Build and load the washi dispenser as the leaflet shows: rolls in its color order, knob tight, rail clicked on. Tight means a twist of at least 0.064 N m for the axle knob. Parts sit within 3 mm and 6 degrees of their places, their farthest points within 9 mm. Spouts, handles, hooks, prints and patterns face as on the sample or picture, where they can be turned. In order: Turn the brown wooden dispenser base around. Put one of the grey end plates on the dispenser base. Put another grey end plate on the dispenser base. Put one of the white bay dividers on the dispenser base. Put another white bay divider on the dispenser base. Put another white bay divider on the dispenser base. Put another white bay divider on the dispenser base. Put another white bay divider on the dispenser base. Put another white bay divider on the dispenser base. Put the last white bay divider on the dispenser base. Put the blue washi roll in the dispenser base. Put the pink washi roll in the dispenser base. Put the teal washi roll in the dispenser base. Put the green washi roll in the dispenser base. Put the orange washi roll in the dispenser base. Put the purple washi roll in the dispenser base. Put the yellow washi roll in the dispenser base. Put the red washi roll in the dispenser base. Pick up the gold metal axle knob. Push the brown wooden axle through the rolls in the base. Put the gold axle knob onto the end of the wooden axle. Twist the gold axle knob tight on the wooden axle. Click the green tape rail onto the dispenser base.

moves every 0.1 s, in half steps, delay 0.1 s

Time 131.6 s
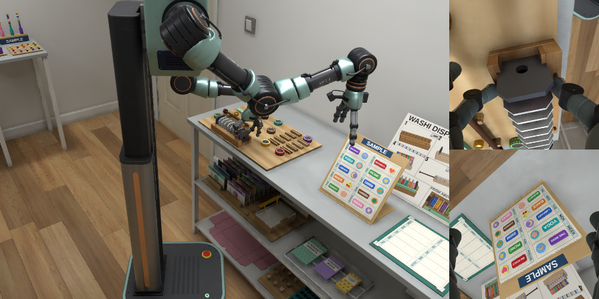C533 R601660530500600500494500600126t500425646i512574647m488574647e527626517 L524721620476595519411487456069t500534646i512429647m488467647e459653604

L498470498
L511458513495496490500
L530456540484488473500
L548468563474482457500
L554486573469478452500
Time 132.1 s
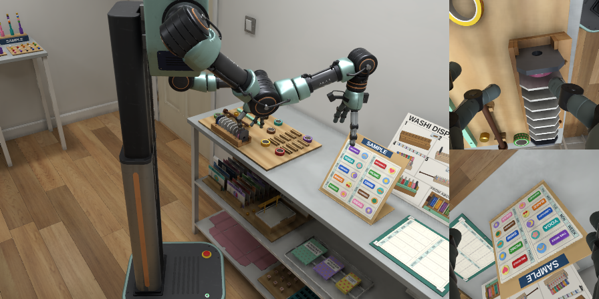C533 R601660529500600500494500600126t500425646i512574647m488574647e527626517 L528712625488599511413495451068t500534646i512429647m488468647e456653612

L558496577467476448500
L558498575465474446500
L560498573465474444500
L560498571467474444500
L558500569467476446500
